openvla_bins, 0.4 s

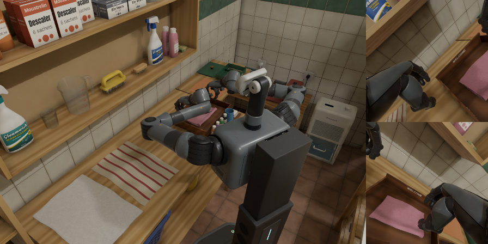R 180 -167 1756, -11 70 70, -72 -54 43, 42, tips 17 17 124, 26 76 125, 6 76 124, -13 41 67. L 12 -69 1637, -13 70 70, 68 57 -45, 42, tips 17 -18 123, 26 -76 124, 6 -76 124, -15 -77 121. Base. Camera 1969, 0 -78 -62

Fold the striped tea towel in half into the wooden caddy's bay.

125 143 78 117 157 140 113 128 128 128 128 128 128 128 128 128 128 128 128 83 145 76 117 154 135 112 128 128 128 128 128 128 128 128 128 128 128 128 128 128 128
